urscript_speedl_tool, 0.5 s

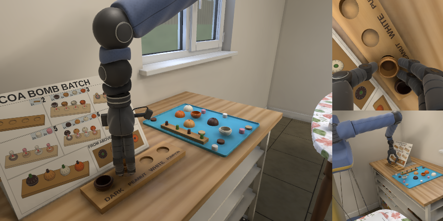R -122 360 504, 0 100 1, 18 1 -98, 43, tips 0 -33 177, 15 32 178, -15 32 178. Base. Camera 415, -1 37 93, 100 1 0

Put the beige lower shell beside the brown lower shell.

speedl(in_tool([-0.001, 0.002, 0.019, 0.00, 0.00, 0.00]), a=5)
rq_move(178)
set_thumb([0.000, -0.013, 0.001])
set_index([0.000, 0.009, 0.001])
set_middle([0.000, 0.012, 0.001])
set_base([0.000, 0.000, 0.000])
